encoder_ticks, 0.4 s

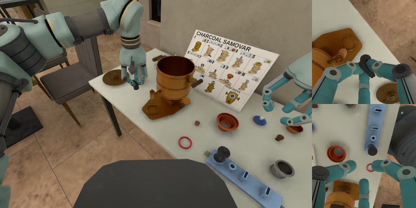R joints 126 67 -91 129 -107 132 85, 312 -310 308, 0 0 -100, -38 92 0, 31, tips 0 -23 147, 20 11 147, -21 12 147. L joints 100 18 -89 81 -121 118 148, 545 67 216, 0 0 -100, -56 83 0, 2, tips 0 13 146, 3 -5 144, -7 -4 146. Torso joints 254. Base. Camera 105 -3 568, 67 -1 -74, -2 -100 0
3483,2810,1008,3518,832,3555,3018,31,0,-23,147,20,11,147,-21,12,147,3187,2255,1038,2971,673,3387,3731,2,0,13,146,3,-5,144,-7,-4,146,254,0,0,2048

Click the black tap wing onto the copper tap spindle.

3483,2808,1009,3519,834,3554,3021,31,0,-23,147,20,11,147,-21,12,147,3175,2134,1034,2820,665,3373,3747,32,1,-17,126,-25,21,108,17,15,124,254,0,0,2048
